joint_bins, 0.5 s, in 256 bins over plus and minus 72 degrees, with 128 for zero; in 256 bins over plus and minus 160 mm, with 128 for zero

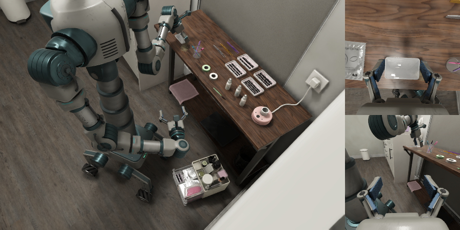R joints 15 4 -31 65 96 -96 71, 284 70 789, -56 83 -7, 82 56 8, 96. L joints 15 -12 93 124 5 -89 140, 130 579 795, 27 38 -88, 82 -57 1, 84. Torso joints 410. Base. Camera 535 -558 1772, -20 51 -84, 91 41 3

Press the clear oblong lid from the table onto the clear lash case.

128 128 128 128 128 128 128 255 129 129 128 131 127 124 128 210 128 128 128 128
